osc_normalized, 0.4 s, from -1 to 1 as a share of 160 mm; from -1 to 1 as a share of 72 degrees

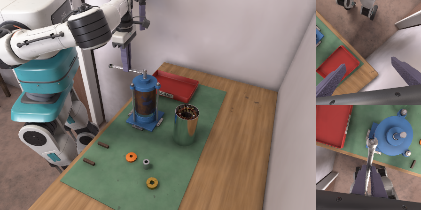R 372 -25 226, 0 0 -100, -29 -96 0, 13. L 392 274 302, 0 0 -100, -50 87 0, 128. Base. Camera 484 -860 737, 2 76 -65, 100 -1 2

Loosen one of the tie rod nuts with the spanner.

[-0.014, -0.132, 0.000, -0.002, 0.001, 0.222, 1.00, 0.000, 0.000, 0.000, 0.000, 0.000, 0.000, -1.00, 0.000, 0.000, 0.000]
